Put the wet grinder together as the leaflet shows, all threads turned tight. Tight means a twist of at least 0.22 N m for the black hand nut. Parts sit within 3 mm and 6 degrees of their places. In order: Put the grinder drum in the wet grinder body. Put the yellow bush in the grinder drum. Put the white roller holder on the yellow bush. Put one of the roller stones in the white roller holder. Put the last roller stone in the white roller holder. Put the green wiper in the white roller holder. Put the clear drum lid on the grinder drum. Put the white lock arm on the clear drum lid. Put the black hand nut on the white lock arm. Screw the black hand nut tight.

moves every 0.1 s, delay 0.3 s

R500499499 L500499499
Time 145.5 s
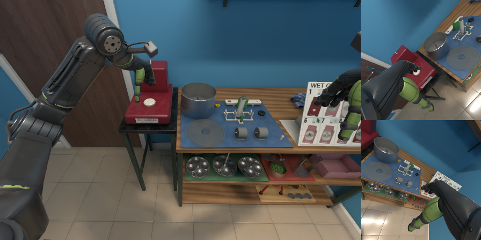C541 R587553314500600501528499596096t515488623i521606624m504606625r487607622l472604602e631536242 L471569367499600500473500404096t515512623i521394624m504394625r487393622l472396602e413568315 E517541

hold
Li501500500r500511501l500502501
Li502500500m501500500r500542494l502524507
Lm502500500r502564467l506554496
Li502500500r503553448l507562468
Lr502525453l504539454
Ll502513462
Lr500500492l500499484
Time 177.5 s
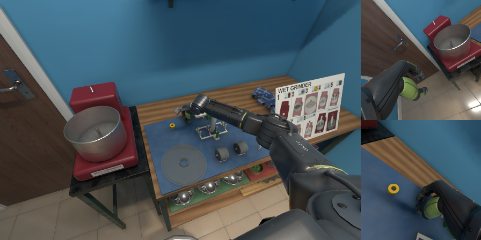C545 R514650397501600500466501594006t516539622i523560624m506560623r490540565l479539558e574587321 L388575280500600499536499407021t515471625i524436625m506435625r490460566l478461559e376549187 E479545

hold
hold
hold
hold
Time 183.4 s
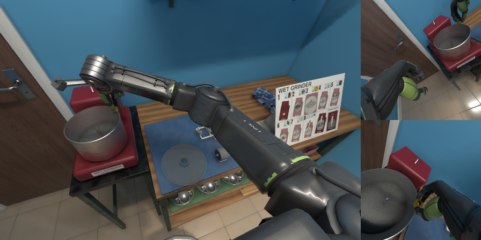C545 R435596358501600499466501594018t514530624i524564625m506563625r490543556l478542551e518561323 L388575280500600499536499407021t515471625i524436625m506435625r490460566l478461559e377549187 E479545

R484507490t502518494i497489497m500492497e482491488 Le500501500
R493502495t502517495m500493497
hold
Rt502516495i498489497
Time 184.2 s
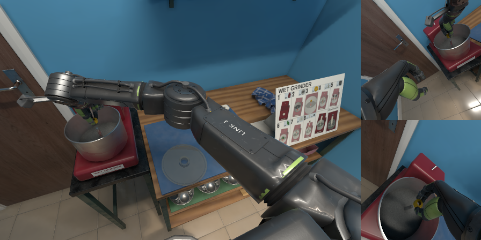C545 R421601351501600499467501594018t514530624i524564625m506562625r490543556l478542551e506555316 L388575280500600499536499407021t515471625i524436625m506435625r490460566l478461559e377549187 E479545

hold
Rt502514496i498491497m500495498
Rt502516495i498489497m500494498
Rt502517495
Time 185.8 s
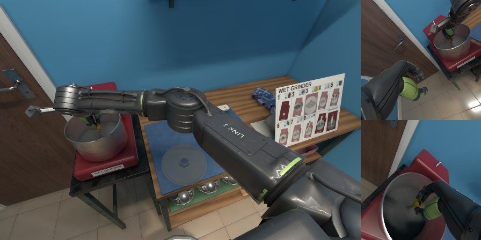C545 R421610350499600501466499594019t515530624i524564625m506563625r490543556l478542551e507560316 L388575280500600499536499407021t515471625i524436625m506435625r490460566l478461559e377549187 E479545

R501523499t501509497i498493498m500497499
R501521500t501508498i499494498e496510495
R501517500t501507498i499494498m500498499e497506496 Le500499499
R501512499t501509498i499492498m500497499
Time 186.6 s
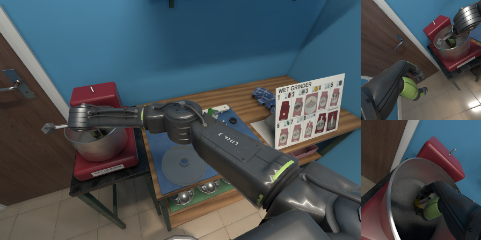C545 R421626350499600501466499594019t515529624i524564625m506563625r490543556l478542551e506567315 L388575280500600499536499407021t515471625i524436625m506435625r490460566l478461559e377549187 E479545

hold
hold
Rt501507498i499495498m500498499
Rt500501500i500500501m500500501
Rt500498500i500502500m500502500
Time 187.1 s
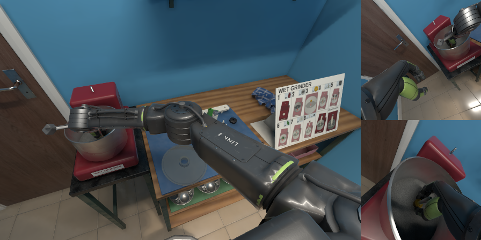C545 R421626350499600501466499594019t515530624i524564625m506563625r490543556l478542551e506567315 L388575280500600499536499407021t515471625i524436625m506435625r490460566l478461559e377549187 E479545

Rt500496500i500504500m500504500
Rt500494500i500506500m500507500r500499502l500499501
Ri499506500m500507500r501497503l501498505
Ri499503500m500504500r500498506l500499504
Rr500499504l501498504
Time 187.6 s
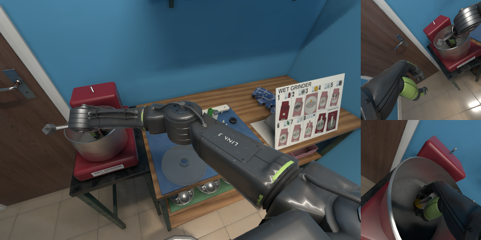C545 R421626350499600501466499594027t515526624i524568625m506567625r490543556l478542551e506567314 L388575280500600499536499407021t515471625i524436625m506435625r490460566l478461559e377549187 E479545

R502495500i500499500r500500503l501499504
R502490500r500501504l501499504
R502480499l500501503
R501470499r500500502l500500502
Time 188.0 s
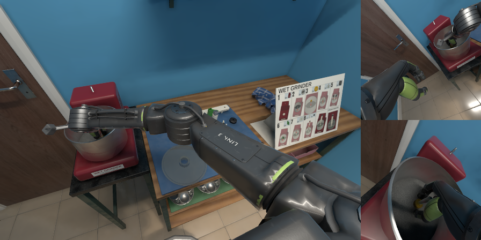C545 R421625350499600501466499594034t514522624i523571625m506571625r490540561l478539556e506567315 L388575280500600499536499407021t515471625i524436625m506435625r490460566l478461559e377549187 E479545

R504463500t501496500i500505500m500505500r500500502
R509461501
R518463504i500504500r500500501e514480512
R529466507e525481517 Le500500499
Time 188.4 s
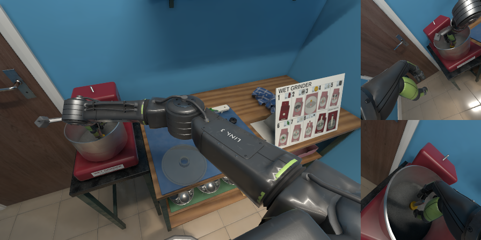C545 R422614350499600501466499594035t515522624i524571626m506572625r490541565l478539559e508562317 L388575280500600499536499407021t515471625i524436625m506435625r490460566l478461559e377549187 E479545

R539472509e534486520
R545480510e540491520
R548487511
R550495512
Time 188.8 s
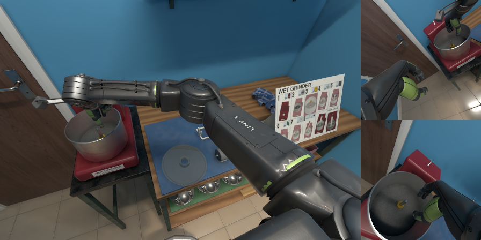C545 R433599353499600501467498594042t515519624i524575626m506576625r490541566l478539560e519554324 L388575280500600499536499407021t515471625i524436625m506435625r490460566l478461559e377549187 E479545

R551501512499500499500
R552505513
R552506513e547502505
R551507512 Le500500499
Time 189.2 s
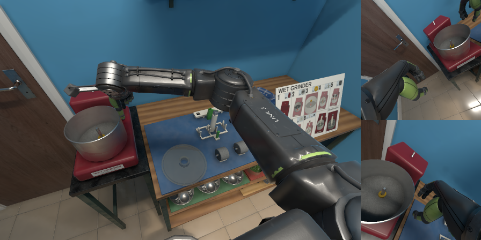C545 R454596358499600501467498594042t515519624i524575626m506576625r490541566l478539560e540554331 L388575280500600500536499407021t515471625i524436625m506435625r490460566l478461559e377549187 E479545

R551507512
R551506512
R552508513
R552507513
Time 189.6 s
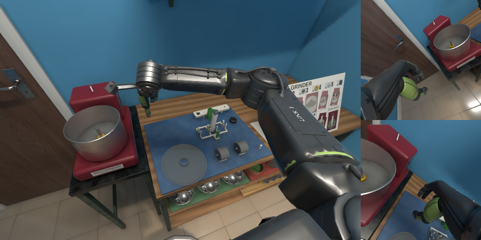C545 R476600364499600501467499594042t515519624i524575626m506576625r490541566l478539560e562555332 L388575280500600500536499407021t515471625i524436625m506435625r490460566l478461559e377548187 E479545

R551507513
R551507513
R551507512e538500482
R551507513e535497481 Le500500500
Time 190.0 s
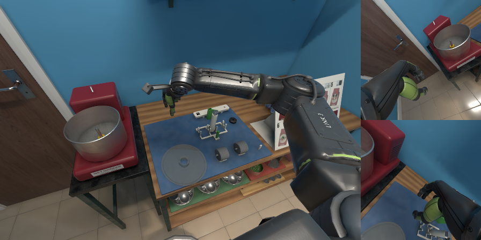C545 R499603370499600501467499594042t515519624i524575626m506576625r490541566l478539560e582558327 L388575280500600499536499407021t515471625i524436625m506435625r490460566l478461559e377548187 E479545

R551507513500501499500
R551507512
R550507512
R548506512
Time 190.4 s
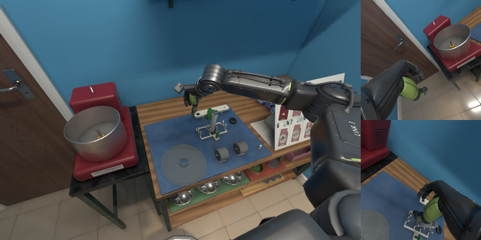C545 R521607376500600501467499594042t515519624i524575626m506576625r490541566l478539560e598558318 L388575280500600499536499407021t515471625i524436625m506435625r490460566l478461559e376548187 E479545

R540505510
R528504507
R515502503500500500500
R506500501
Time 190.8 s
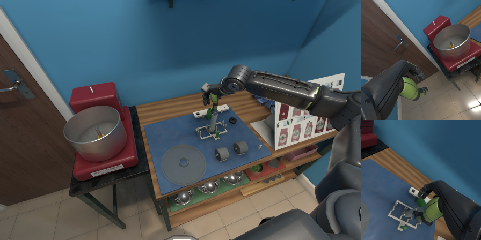C545 R541610381501600501467500594042t515519624i524575626m506576625r490541566l478539560e608558310 L388575280500600499536499407021t515471625i524436625m506435625r490460566l478461559e376548187 E479545

hold
hold
hold
hold
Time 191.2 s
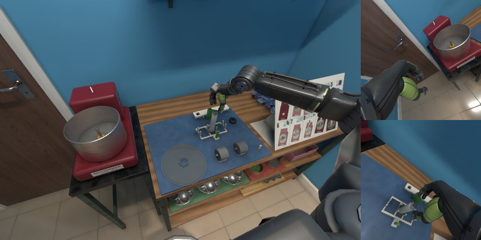C545 R545611383501600501467500594042t515519624i524575626m506576625r490541566l478539560e610558308 L388575280500600499536499407021t515471625i524436625m506435625r490460566l478461559e376549187 E479545

hold
R499499498
hold
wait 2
R501500499
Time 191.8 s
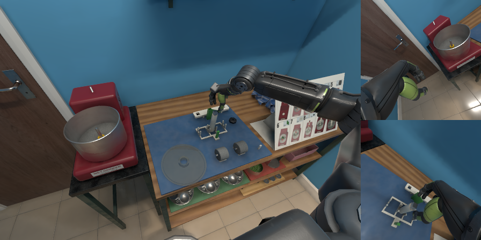C545 R545611382501600501467500594042t515519624i524575626m506576625r490541566l478539560e610558308 L388575280500600499536499407021t515471625i524436625m506435625r490460566l478461559e376549187 E479545

R501502500
R502505500
R502507500499499500500
R502510499
R501513499
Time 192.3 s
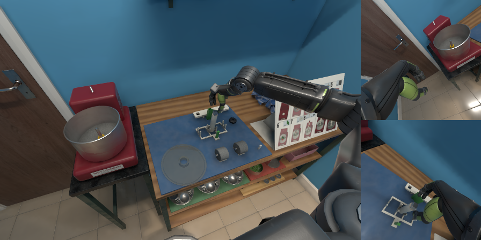C545 R545612382501600501467500594042t515519624i524575626m506576625r490541566l478539560e609559308 L388575280500600499536499407021t515471625i524436625m506435625r490460566l478461559e376549187 E479545

R501514499
R500514499
R500514499e499500501
R500513499t500507500i500494500m500495500
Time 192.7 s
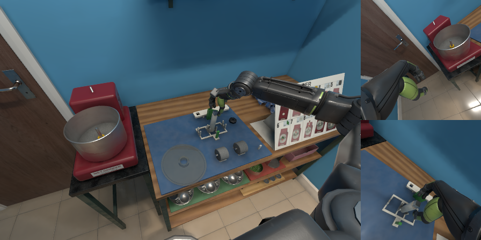C545 R546618382501600500466501594042t515519624i524575626m506576625r490541566l478539560e609560309 L388575280500600499536499407021t515471625i524436625m506435625r490460566l478461559e376549187 E479545

R500509499t500513500i500487500m500489500
R501507499m500489500
Rt500504500i500494500m500495500
Rt500498499m500496500
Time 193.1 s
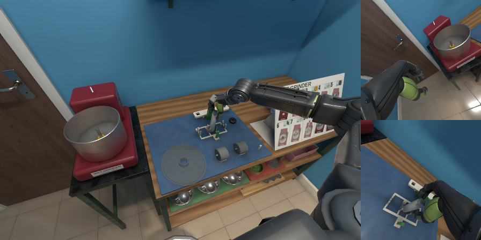C545 R545624382501600499466501594032t515524625i524570626m506571625r490541566l478539560e609561309 L388575280500600499536499407021t515471625i524436625m506435625r490460566l478461559e376548187 E479545

Rt501515495i499491497m500495498r500500499l501500499
Rt503530488i498484494m500487494r500500497l501500497
R500499499t505541481i497479491m499483491
Rt504533487i497483494m500487494r500500497
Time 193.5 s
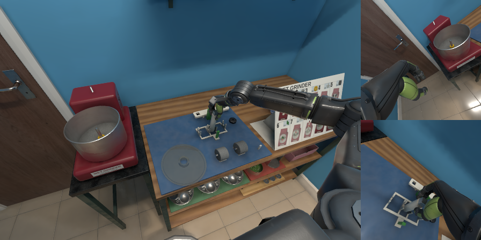C545 R546625382501600500466501594022t515528624i524564626m506564625r490541566l479539559e608561309 L388575280500600499536499407021t515471625i524436625m506435625r490460566l478461559e376548187 E479545

R500497499t503527490i497486495m500489495r500500497l501501497
R499492499
R497486499t503525491i497487496m499490496r500500497
R488477496t503523492i498488496m499491496r500500497l500500498
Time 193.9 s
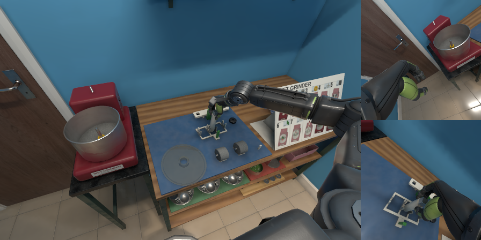C545 R546625382501600500466501594019t515530624i524563625m506564624r490541562l479539556e608561309 L388575280500600499536499407021t515471625i524436625m506435625r490460566l478461559e376548187 E479545

R478470492l500500498
R466468490t503524491i498486495m500490496r500501497l500500498
R459469489t504526490i497485495m500489495l500501498
R455470488t504527490
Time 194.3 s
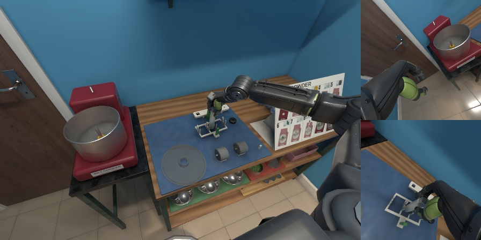C545 R540616381501600500466500594019t515530624i525564625m505564624r490541559l479540553e607560310 L388575280500600499536499407021t515471625i524436625m506435625r490460566l478461559e376548187 E479545

R455470487t504528489i497484494m500488495r499501499e474492520
R455471487l500501499e471489520 Le500501499
R456470487r499501499e468487520
R456470487
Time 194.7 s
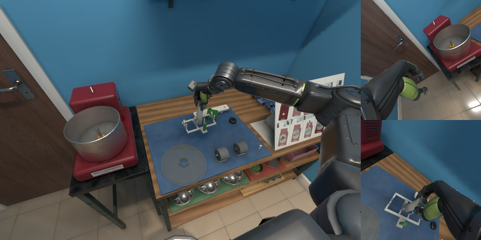C545 R521603376501600500466500594019t515530624i524564625m506564624r490542557l479541551e597557318 L388575280500600499536499407021t515471625i524436625m506435625r490460566l478461559e376548187 E479545

R456470488
R456471488
R455470488
R456470487
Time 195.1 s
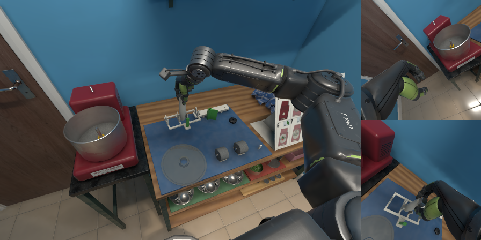C545 R501591371500600500467500594019t515530624i525563625m506564624r490542556l478542551e582552327 L388575280500600499536499407021t515471625i524436625m506435625r490460566l478461559e376548187 E479545

R456470487e456481507
R456471488t504527489m500489495r500501500e455479504 Le500500499
R456473488e455480500
R454480487
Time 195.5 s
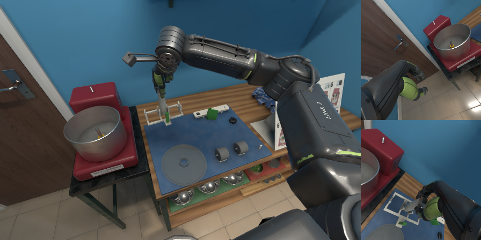C545 R481578366500600499467501594018t515530624i525563625m506564624r490542556l478542551e564545331 L388575280500600499536499407021t515471625i524436625m506435625r490460566l478461559e377548186 E479545

R452486486
R451492486
R450496486
R449498486
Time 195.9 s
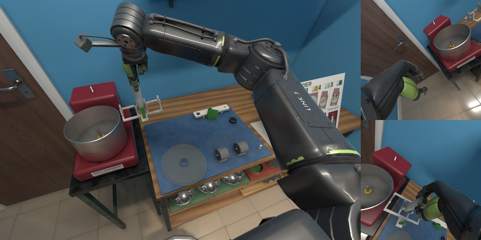C545 R460569360500600499467501594019t515530624i525563625m506564624r490543556l478542551e543538330 L388575280500600499536499407021t515471625i524436625m506435625r490460566l478461559e377549187 E479545

R449498486e449490478
R452500486e451488474
R456502488e454495471
R468510491
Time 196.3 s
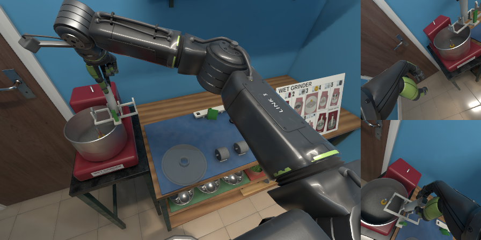C545 R437569354501600498466502594018t515530624i525563625m506564624r490543556l478542551e520536322 L388575280500600499536499407021t515471625i524436625m506435625r490460566l478461559e377549187 E479545

R480516495
R492517498t505527489
R500513499
R503506500
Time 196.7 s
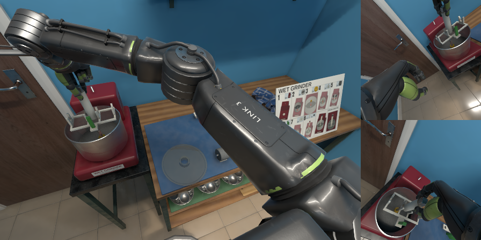C545 R422574350501600499466502594018t515530624i525563625m506564624r490543556l478542551e505536313 L388575280500600499536499407021t515471625i524436625m506435625r490460566l478461559e377549187 E479545

R502501499500500501500
hold
hold
hold
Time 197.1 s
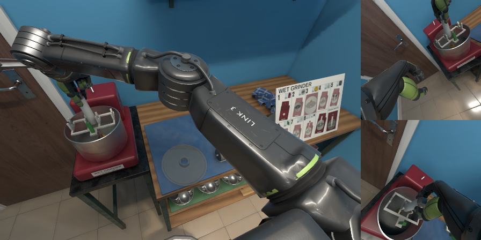C545 R421578350500600499466501594019t516530624i525563625m506564624r490543556l478542551e505539313 L388575280500600499536499407021t515471625i524436625m506435625r490460566l478461559e377549187 E479545

hold
R503498500
R504498500
hold
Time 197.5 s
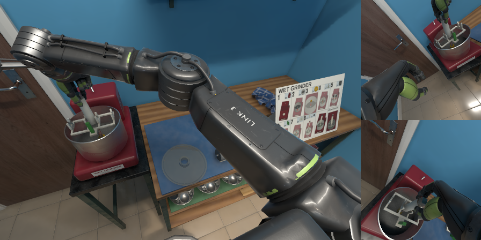C545 R421578350500600499466501594019t516530624i525563625m506564624r490543556l478542551e505539314 L388575280500600499536499407021t515471625i524436625m506435625r490460566l478461559e377549187 E479545

hold
R502498499
hold
R502499499
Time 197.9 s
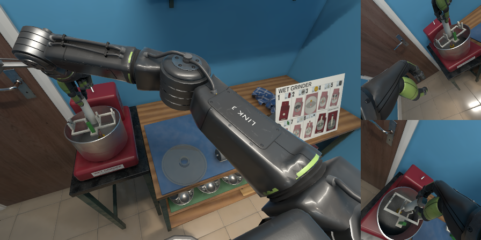C545 R421578350500600499466501594019t516530624i525563625m506564624r490543556l478542551e506539314 L388575280500600499536499407021t515471625i524436625m506435625r490460566l478461559e377549187 E479545

R502501499500501500500
R502504499
R501507498500502501500
R501509498500502501500
R502510498
R502510498500501500500
